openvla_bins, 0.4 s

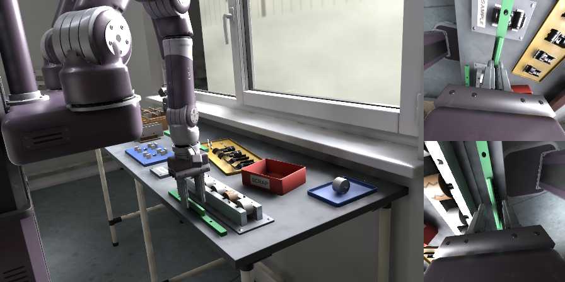R -49 152 963, 10 96 27, -87 22 -44, 36. L -92 -22 1189, 9 96 27, 87 -21 45, 7. Base. Camera 434, -10 -96 -27

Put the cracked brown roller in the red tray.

137 82 113 128 128 128 98 128 128 128 128 128 128 1 128 128 128
